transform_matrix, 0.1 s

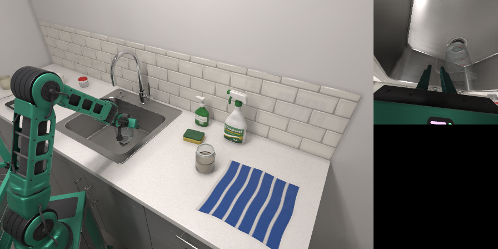R 610 502 888, 26 66 -71, -91 40 4, 28. Camera 689 -616 1713, 15 78 -60, 98 -20 -2
matrix: -0.311 -0.914 0.260 0.610 -0.636 0.403 0.658 0.502 -0.706 0.039 -0.707 0.888; gripper: 0.028

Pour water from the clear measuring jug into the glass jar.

matrix: -0.308 -0.914 0.264 0.612 -0.638 0.404 0.655 0.511 -0.706 0.034 -0.708 0.869; gripper: 0.025
